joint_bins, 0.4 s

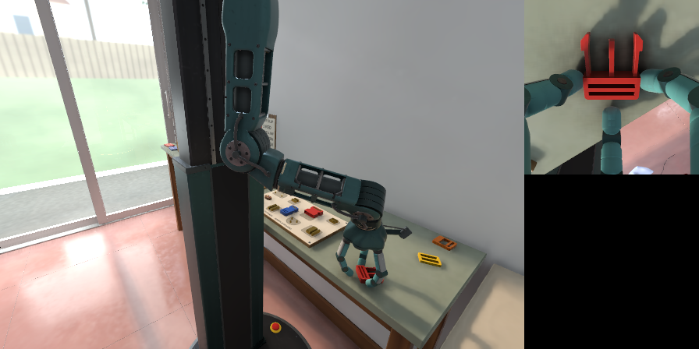R joints -37 -13 91 41 -70 96, 227 192 17, 1 0 -100, 33 -95 0, 44, tips 0 -36 153, 31 18 153, -16 9 153. Torso joints 820. Base. Camera 458 -289 463, -74 56 -36, 60 80 0

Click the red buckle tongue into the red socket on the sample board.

128 128 128 128 128 128 64 128 128 128 128 128 128 133 125 128 128 128 128 128
